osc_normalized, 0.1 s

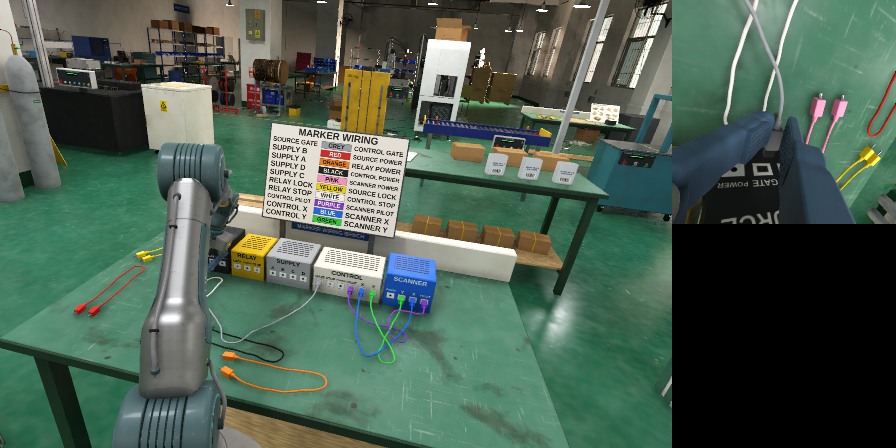R 654 169 850, 7 32 -95, 20 92 33, 13. Base. Camera -337 -197 1481, 91 -3 -41, 0 -100 8

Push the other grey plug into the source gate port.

[0.013, -0.006, 0.002, 0.000, 0.000, 0.000, 1.00, 0.000, 0.000, 0.000]
